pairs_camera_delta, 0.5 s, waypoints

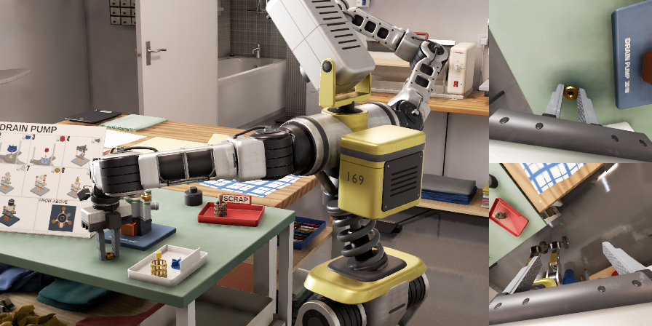R 257 -228 2061, 0 96 27, 74 -18 65, 110. L -328 218 1741, 0 96 27, 80 -16 57, 25. Base. Camera 704, 0 -96 -27

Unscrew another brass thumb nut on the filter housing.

R: position x=+0 y=+0 z=+0 | L: position x=+0 y=-4 z=-1 grip=+15 | base forward=+0 left=+0 turn_left=+0.0
